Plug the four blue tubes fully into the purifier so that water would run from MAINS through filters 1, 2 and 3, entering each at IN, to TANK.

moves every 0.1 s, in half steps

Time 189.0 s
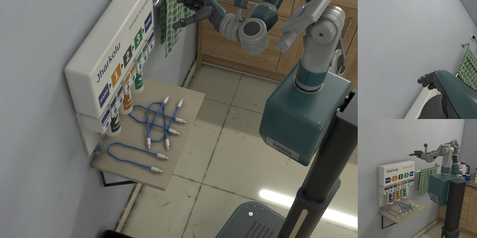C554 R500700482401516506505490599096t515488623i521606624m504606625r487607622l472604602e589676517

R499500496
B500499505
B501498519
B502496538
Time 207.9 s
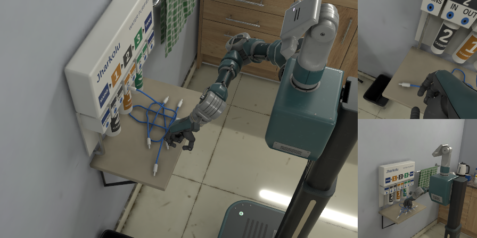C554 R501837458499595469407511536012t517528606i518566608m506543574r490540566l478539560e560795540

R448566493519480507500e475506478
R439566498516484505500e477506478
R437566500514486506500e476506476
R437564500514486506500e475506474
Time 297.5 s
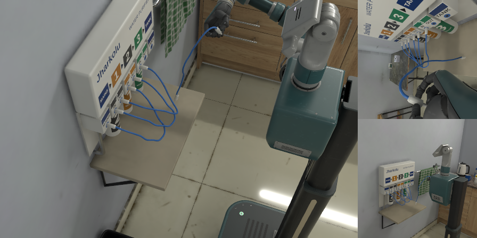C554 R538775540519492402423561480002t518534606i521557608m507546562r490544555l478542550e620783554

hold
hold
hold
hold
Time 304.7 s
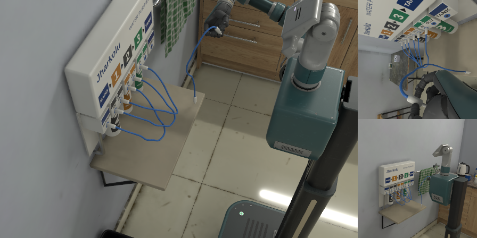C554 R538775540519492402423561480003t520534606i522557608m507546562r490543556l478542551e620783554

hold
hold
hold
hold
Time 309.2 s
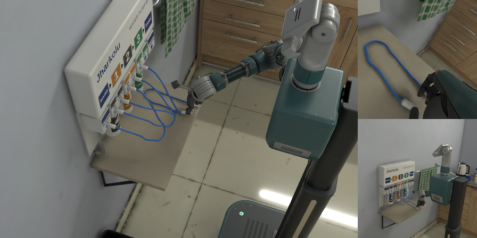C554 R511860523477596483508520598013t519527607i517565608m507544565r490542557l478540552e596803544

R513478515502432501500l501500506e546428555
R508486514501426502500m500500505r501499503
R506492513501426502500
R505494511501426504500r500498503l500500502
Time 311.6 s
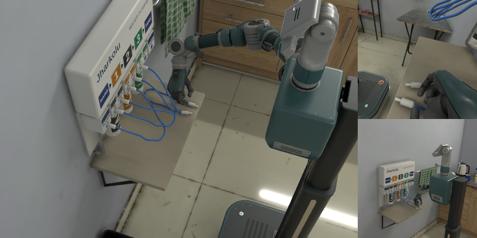C554 R512860535537590480453500412012t518528607i517566608m507543574r490541566l479539560e576788552

hold
R499514498t500502500i500498500
R497528497501502502500t500503499i501497499
R499532496t501509496i502491496m500500498r500500498l500500498
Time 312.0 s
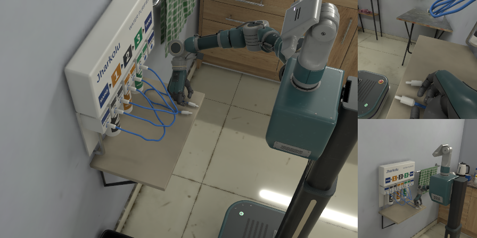C554 R512863535537591479452500412010t518529607i518564608m507543574r490541566l479539560e575789551

R501524498t500504500i501496500m499500500r500499500l501500500
R501514498i500496501
R501508496i499497502r500500501l500500501
Rt499501501i500496501m500500501
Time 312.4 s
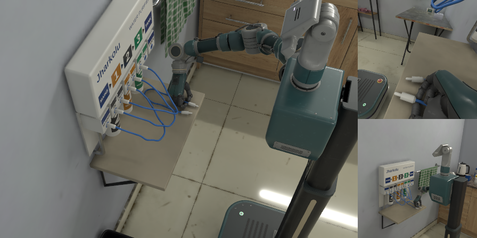C554 R511867535537591479452499412002t518534606i518559608m506543574r490540566l479539559e574791549

Rt499502500i500495500
Rt499504500i500495500
Ri501495500
Rt500504500i501495499
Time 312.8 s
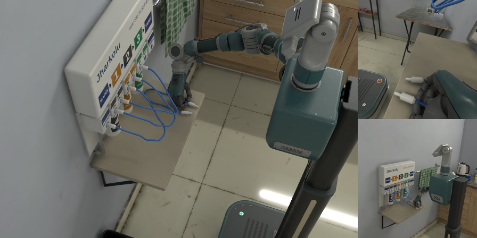C554 R511867534536591479452499412000t518536606i519555608m506543574r490540566l478539560e574791549

Rt499504500i501495499
R504498499t500505497i501494496e497492503
R504492499502502499500t502518489i504483488m500500498r500500497l501500498
R506480498502514499500t504528478i507474476m500500497
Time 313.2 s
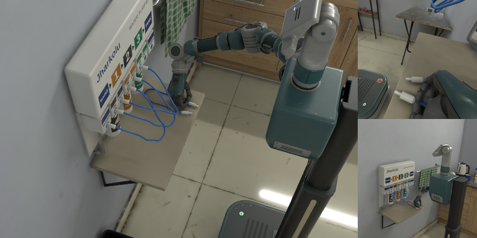C554 R511866535537591480451500413000t519537606i519553608m506543574r490540566l479539559e574790550

R509468495500526500500t503525481i506476480m500500497r500500497l501500497
R511466497500534500500t502522485i505479484m500500497r500500497
R511472497500536500500t501517489i504482488m500500497r500500497l501500497
R505484496500524500500t501515491i503485490m500500497r500500497
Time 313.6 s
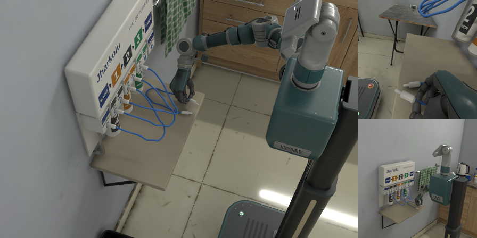C554 R513860534531591473434500425000t519538606i519553608m506543570r490540562l479539556e585786555

Ri503484490m500500497r500500497l500500498
Rm500500497r500500497l500500498
Ri503484489m500500497l500500498
R503498497t501516490m500500497r500501498l500501498
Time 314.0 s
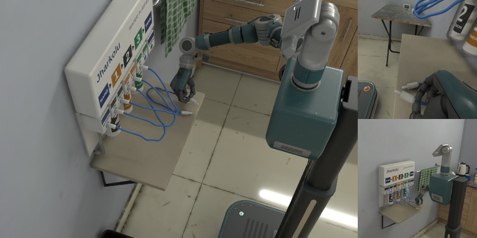C554 R513860534530591471431500428000t519538606i519552608m506543566r491540559l479539553e586786555

R506480498499506502500
R510460497498512507500m500501498r499501499l500501499
R514434498499522511500r499501499l500501499
R516414497500534513500
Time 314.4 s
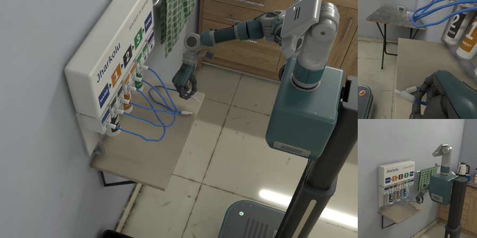C554 R514852534524592468425497434000t519538606i519552608m506544563r490541557l479541552e594781558

R518414499501548504500t501517489i503483488m500501499r500501499l500501499
R520428498502558493500r500501499
R518442497504566484500t502520486i504480485r500502499
R518446497504570478500t502523483i505478481
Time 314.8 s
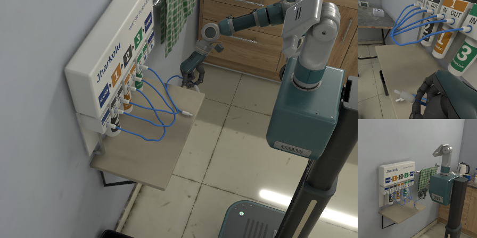C554 R517837534513592464405500467000t519538606i519552608m506545563r490542556l478542551e610766562

R516448497499570475500t503526480i506475478
R515448500494568475500t504528477i507474475
R511454501486564469500t505530474i508472472
R506458505474562464500
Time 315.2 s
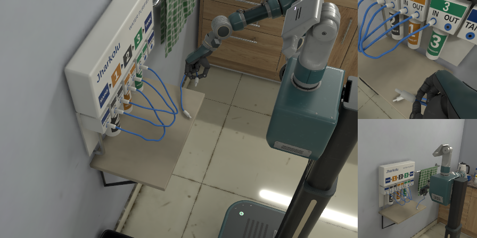C554 R520827534510589455403518514000t519539605i519553607m506545563r490543556l478542551e617756563

R500462506466560462500t504528478i507473476
R500462506464558463500t503524483i506476481m500501498r500501498l500501499
R501462504464556463500t502520486i505478484l500501498
R504462505464556463500t502516490i504482488m500501498
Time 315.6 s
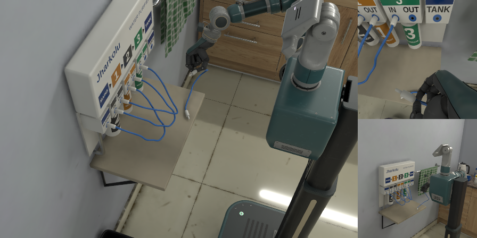C554 R520818535507572430424549543000t518539606i519553608m506546561r490544555l478542550e617754563

R504464505464556463500t501515491i503483489
R502464506464556463500m500499501r499500501l500500501
R486470510463558467500
R468476518461560474500m500499502
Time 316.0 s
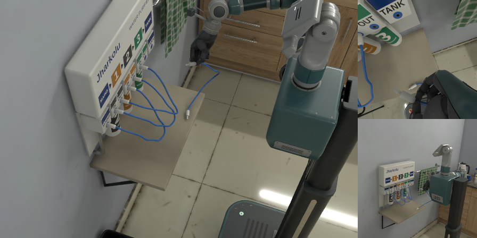C554 R519810536490551414460577550000t519538606i520552608m506545561r490544555l478543550e616754563

R452480527459562481500
R443484532459562483500l501499501
R438486529462560484500t502519488i504481486e474514504
R439488527464556486500t502522485i504479483
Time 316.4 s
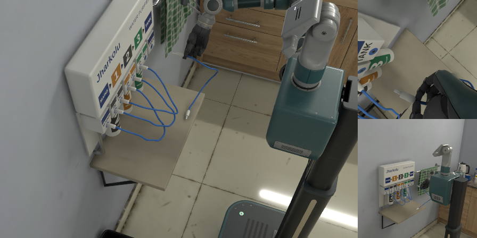C554 R508807542461531413488592538000t519538606i520552608m506545562r489544555l478542551e612757564

R439494525474544489500t503525482i505476480
R442508522483528493500t504527479i507474477
R451512517491514497500t503525482i506476480
R464510511495508497500t502521486i505479484m500501499r500500499l500501499
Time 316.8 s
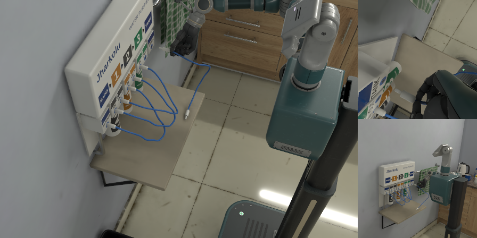C554 R493807548439519423503598522000t518539606i519552608m506545562r489544555l478542551e604763564

R480504504t502517489i504482487
Rt502516490i504484488m500500499
hold
Rm500499501r500500501l501499501
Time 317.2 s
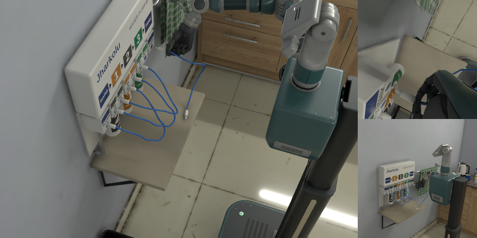C554 R491807549438519424504598521000t518538606i519552608m506546561r489544555l477543550e601764564

Ri504484489
hold
hold
hold
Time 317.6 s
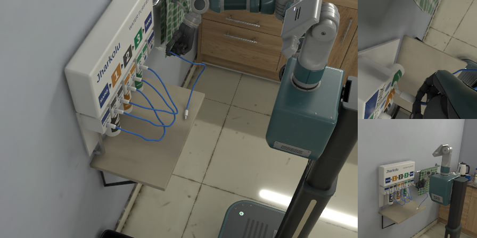C554 R491807549438519424504598521000t518538606i519552608m506545562r490543556l478542551e601764564

hold
R496498501500498500500
R493496504500494500500
R487496504
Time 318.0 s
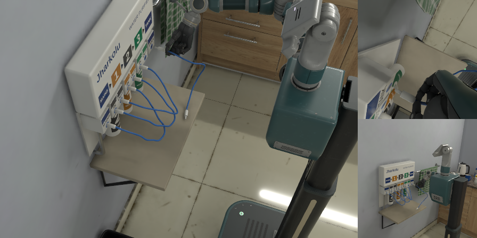C554 R490807549439519423504598521000t518538606i519552608m506545562r490543556l478542551e600765564

R487498504
R490498501
R494498500
R494498500500502500500
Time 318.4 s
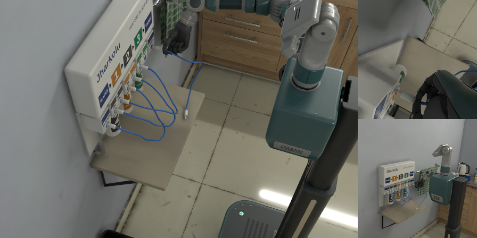C554 R488807551440519422503598521000t518538606i519552608m506545562r490543556l478542551e597766564

R490498501500504500500
R488496502501506502500
R484496503501510502500
R477496507501512504500t502519488i504481486
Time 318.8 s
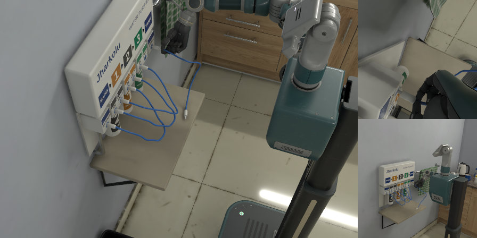C554 R486807551437519425504598521000t518538606i519552608m506545562r490543556l478542551e596766563

R471496507501510502500t502522485i505478483
R469494509501506502500t503525482i506476480
R464494513t504527478i507474476
R468496512t505529475i508472473
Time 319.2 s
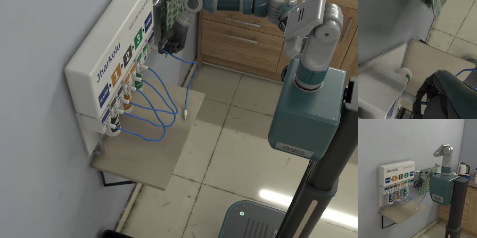C554 R483807552434518427504598521000t518539606i519553608m506545562r490543556l478542551e594767563

R472494513t505530474i508471472
R486496509
R497500505
R505502503
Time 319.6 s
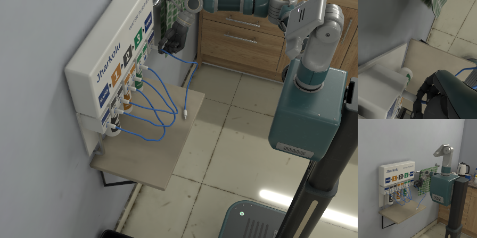C554 R483807552434518427504598521000t518540606i519554608m506545562r490543556l478542551e594767563

R506500500
R506500498
hold
hold
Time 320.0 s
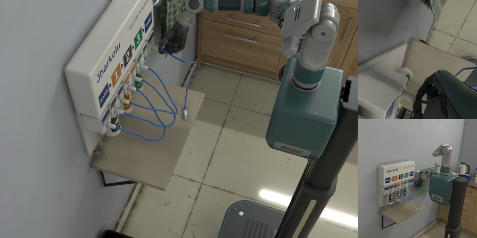C554 R483807552434518427504598521000t518540606i519554608m506545562r490543556l478542551e596766563

R500500500t505528475i508470473
Rt503521485i505478482m500500502r500499502l500499501
Rt501505496i501495495m500499507r500498506l501499503
R503500503t500490501i499510499m500500507l501498507
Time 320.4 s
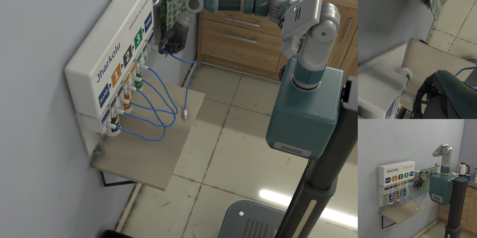C554 R484807552434518427504598521000t518540606i519554608m506545563r490543557l478541551e596767563

R507498508t499487502i498513500m500499509l501499505
R514496512t499486503i498514500r500500502
R521490508t499493500i499506501m500499504r500500502l500500502
R530486503t500499499i500501500m500500502
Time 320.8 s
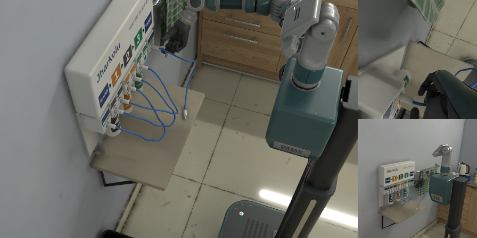C554 R486806554434518427504598521014t517526608i517568607m506543573r490541563l479540557e598766564

R551478495506494505500i500498501r500500502l500500502
R569468485511486507500i500498500r500500502
R578464474512474511500t500501500
R576468462510460514500r500499501l501499501
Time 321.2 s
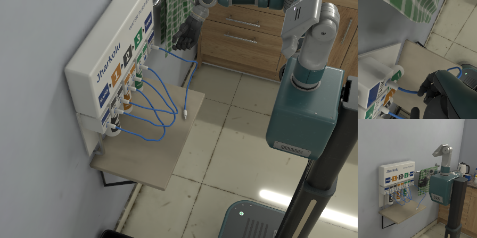C554 R499801552440519423497596527012t517528606i517566608m506543574r490541565l478540559e610759564

R568484454507446515500
R558498451500434515500r500499501
R554506450495428512500
R551508447493428512500
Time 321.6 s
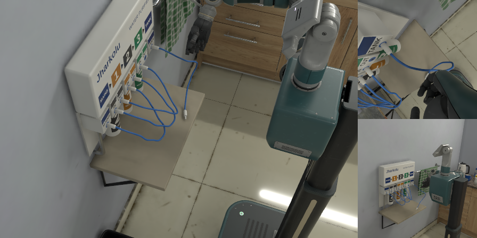C554 R511799543470517406479595524011t517528607i517566608m506543574r490540566l479539560e612758564

R549512448496430516500e469522501
R543520449502432520500
R528536456513438529500
R516554462520444540500
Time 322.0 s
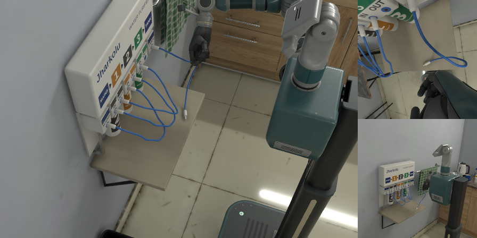C554 R523804532521519404456589508011t517528607i517566608m506543574r490540566l479539560e606763564

R506564465523448547500
R504568465525450549500
R505568467526452551500
R507568467526452551500
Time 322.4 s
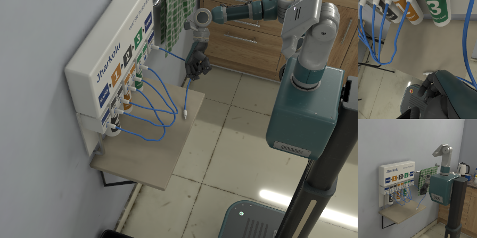C554 R525819526543545422427568500011t517528607i517566608m506543574r490540566l479539560e604768563

R507568467526452551500
R503568468525456549500
R491568478525470547500
R480568489524486543500
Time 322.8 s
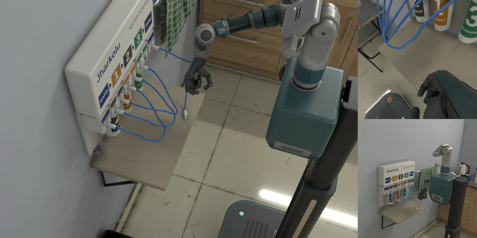C554 R524835522543572446410541485011t517528607i517566608m506543574r490540566l479539560e605771562

R466568500523500541500
R458568506522510539500e505516494
R455570510522514537500
R457568509519514536500
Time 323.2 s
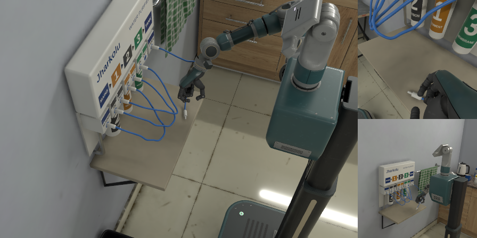C554 R517848523522587457402520491011t517528607i517566608m506543574r490540566l479539560e606775560

R466556506516512531500
R476540503511510524500
R488520502506506513500
R496506499
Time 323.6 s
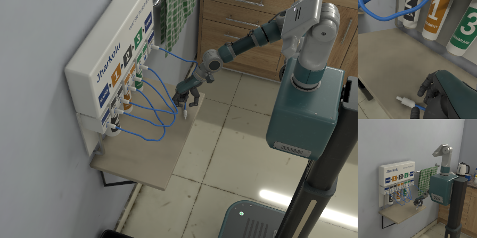C554 R509859525501594465400500499011t517528607i517566608m506543574r490540566l479539560e606780558

hold
hold
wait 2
R498518501498500501500i500499500
R497536503494498502500t500507498i501494498m500500499r500500499l500501499
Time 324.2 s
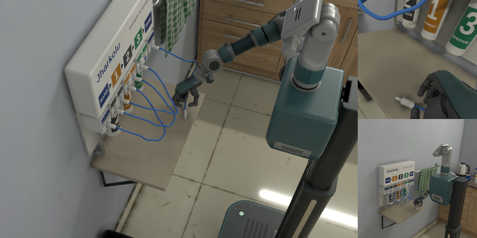C554 R509860525500593464400500499011t517528607i517566608m506543574r490540566l479539560e606781558

R498540501t500502500i500498500m499500500r501500500
R499528498t501505498i501495498m500500499r500500499
R501516498500500500500t502513494i503487494m500500498r500500498l500500498
Rt500502501i500496501m500500501r500500501l500500501
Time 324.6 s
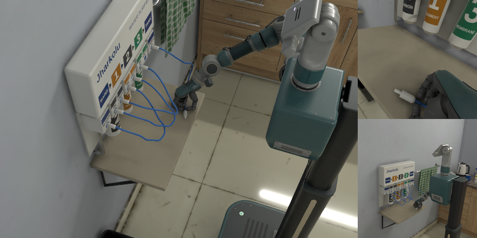C554 R508867526500593462400500498001t518535604i519559605m506543573r490540565l479540559e604785556

R501502498t499500502i499498502r500500501
R501500498t499500500i499498500m500500501r500500501l500500501
Rt502514492i503485491m500500497r500500498l500500498
Rt504525482i506476481r500500497
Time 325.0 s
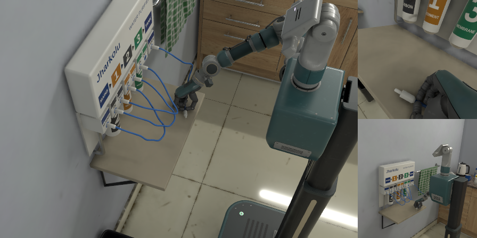C554 R508867526500593462400499498000t518538604i519555606m506543573r490540565l478539559e604785556

Rt504527479i506474479m500500497r500500497l501501497
Rt504527479m500500497r500500497
R503494497i507474477m500500497r500500497l501501498
R503488495t505527477i507473476m500500497r500500497l500500498
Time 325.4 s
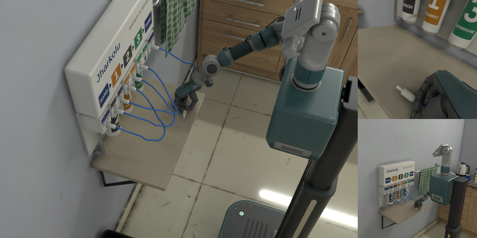C554 R509867526500593462400499498000t518540605i519555607m506543569r490540562l479540556e604785556

R503478495t505527478i507473477m500500497r500500497l500500498
R503468495t504524482i506475481m500500497l500500498
R505468496t503520485i505477484m500500497r500501497l500501498
R507472496t502517488i504480487m500500497l500501498
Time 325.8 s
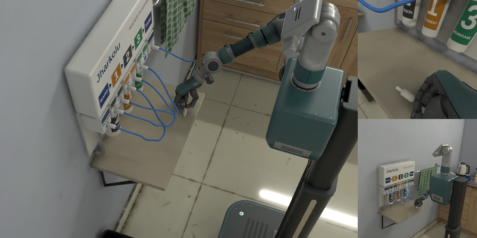C554 R509862526500593462400500498000t518540606i519554608m506543565r490540559l479541553e606782558

R505484494t502515490i504483489m500500497r500501497l500501498
Rm500501498l500501498
Rr499501499
Rm500502499r499502499
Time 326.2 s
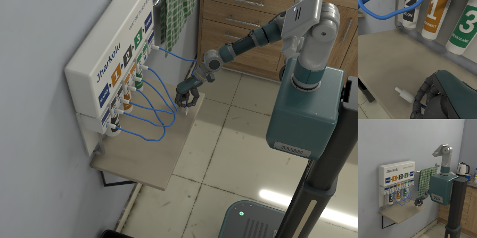C554 R510860525500593462400500498000t518539607i519553609m506544563r490541556l478542551e606781558

R501498498m500501500
hold
R501502498504498499500
R499510498508494500500
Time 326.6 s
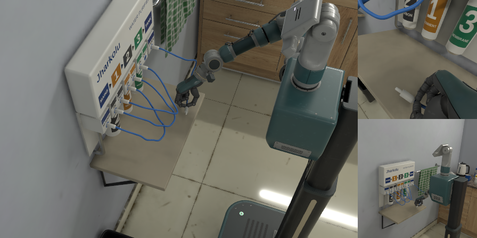C554 R510860525501593463400500498000t518539607i519553609m506545562r490543555l478542551e606781558

R498518499513492500500
R498522499515490500500
R499520496513492500500
R499514496
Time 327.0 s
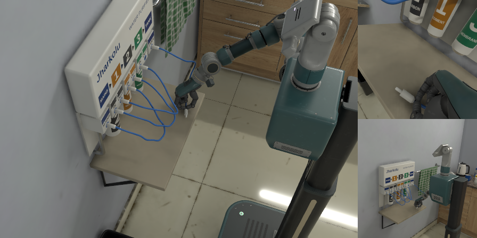C554 R509864526503596471400500492000t518539607i519553609m506545562r490543555l478542551e604783557

R499510498502498501500t502514491i503486490m500500501r500500501l501499501
Rt500505496i501496495m500498504r500500503l500500503
Rt500494499i500507499m500499509r500498508l501498507
Rt500491500i499510499m500499510r500498506l501498507
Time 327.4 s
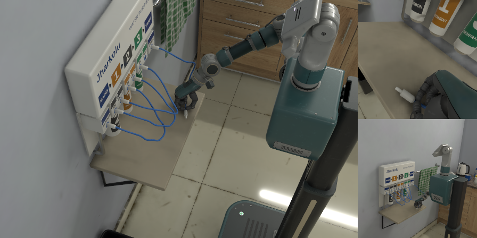C554 R509866526503596472400500491000t518539605i519555607m506543566r490542559l478541554e604784557

Rt500490501i499511500
Rt500494501i499506501m500499503r500500502l500499503
Rt500498500i500501500m500500502r500500502
Ri500499500r500500502
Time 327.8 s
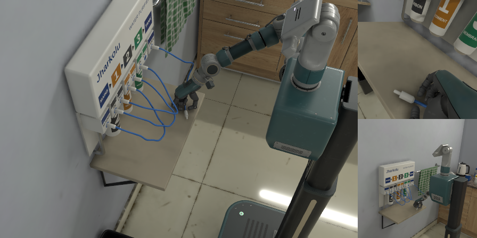C554 R509866526503596472400500491009t518530606i518565608m506543574r490541564l478539559e604784557

Rt500501500r500500502
hold
R501502498
hold
